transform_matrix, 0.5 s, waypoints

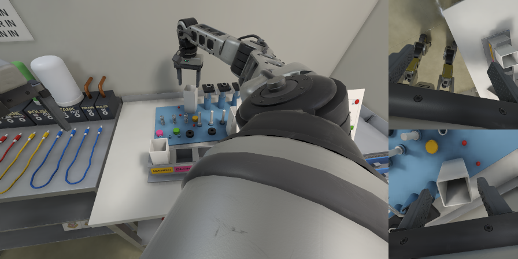R 415 -618 175, 0 1 -100, 97 26 0, 68. L 396 -78 335, 0 0 -100, 0 -100 0, 110. Base. Head -61 46. Camera 79 -70 540, 34 -61 -72, -87 -49 0
right matrix: -0.262 0.965 0.002 0.415 0.965 0.262 0.011 -0.618 0.010 0.004 -1.000 0.175; gripper: 0.068
left matrix: 1.000 0.002 0.002 0.396 0.002 -1.000 -0.001 -0.078 0.002 0.001 -1.000 0.335; gripper: 0.110
base: 0.000 0.000 0.000
head: -1.057 0.798

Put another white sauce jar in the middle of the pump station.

right matrix: -0.228 0.974 -0.001 0.422 0.974 0.228 -0.001 -0.645 0.000 -0.002 -1.000 0.169
left matrix: 1.000 0.002 0.001 0.396 0.002 -1.000 -0.001 -0.078 0.001 0.001 -1.000 0.335
